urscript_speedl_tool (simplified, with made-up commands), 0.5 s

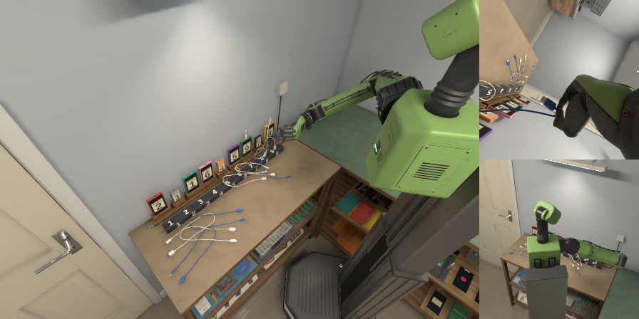R 147 732 870, -99 16 5, -5 1 -100, 0, tips 17 39 107, 19 52 109, 7 45 63, -11 43 57. Base. Camera 1041, -2 72 70, 100 3 0

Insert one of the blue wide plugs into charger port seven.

speedl(in_tool([-0.008, -0.061, 0.101, 0.86, 0.07, 0.06]), a=5)
rq_move(255)
set_thumb([0.000, 0.000, 0.000])
set_index([0.000, 0.000, 0.000])
set_middle([0.000, 0.000, 0.000])
set_ring([0.000, 0.000, 0.000])
set_base([0.000, 0.000, 0.000])
